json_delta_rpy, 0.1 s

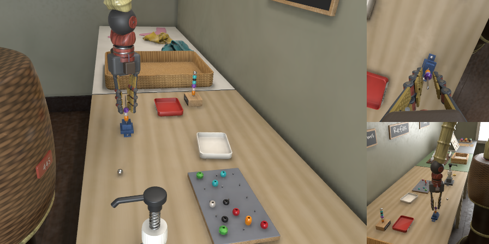R 266 447 90, 0 0 -100, -81 -59 0, 26. Camera 471 -476 531, -1 88 -47, 100 4 5

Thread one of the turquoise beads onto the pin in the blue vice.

{"arm": {"position": {"x": -0.7, "y": 0.5, "z": 7.1}}}
